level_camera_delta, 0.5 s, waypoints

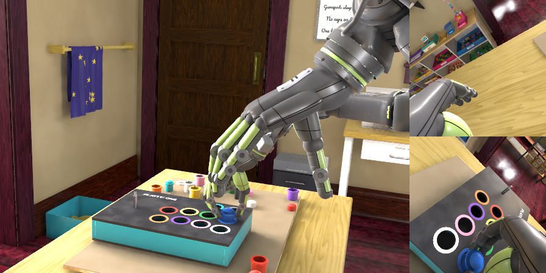R 68 378 935, 10 99 -2, -98 10 16, 26, tips 15 25 124, 24 66 125, 6 66 125, -10 43 56, -22 42 51. L 85 168 501, 0 100 0, 100 0 -8, 96, tips 15 12 123, 21 -106 124, 4 -106 125, -13 -107 122, -28 -104 102. Base. Camera 461, 1 23 97, 100 -5 0

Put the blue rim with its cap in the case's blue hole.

R500490500500500500508t500496500i500504500m500504500r500499502l501499501 L500500500500500500500 B500500500
